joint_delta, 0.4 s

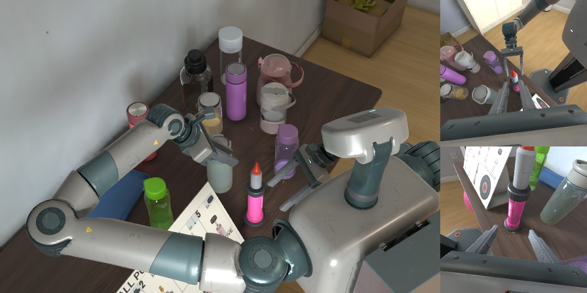R joints 18 42 -37 141 -119 72 -12, 395 -63 834, 16 70 -69, 98 -22 0, 86. L joints 103 53 -86 130 -59 61 -26, 423 89 1088, -10 -60 -79, -98 18 -1, 27. Torso joints 668. Base. Camera -386 584 2245, 56 -32 -76, -53 -85 -3

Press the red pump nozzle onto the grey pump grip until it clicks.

R500509507504511498499500 L500500500499501502500500 B500500500
